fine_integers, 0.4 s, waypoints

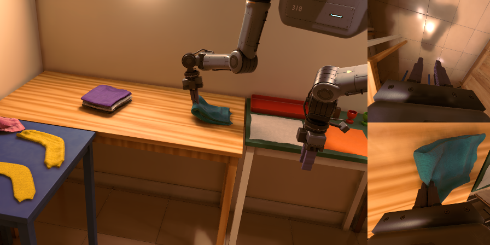R 5 -515 870, 3 31 -95, -55 80 25, 7. L 330 160 1004, 0 0 -100, 84 54 0, 30. Base. Camera 1336 425 1628, -70 -53 -47, -63 77 7
545,-51535,86974,-8456,28693,4495,691,32995,15970,100355,15100,27524,49,3003,0,0,0

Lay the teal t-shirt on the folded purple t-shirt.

4638,-58986,100356,-7523,28293,-326,634,32997,15954,100348,15099,27525,39,3003,0,1,2
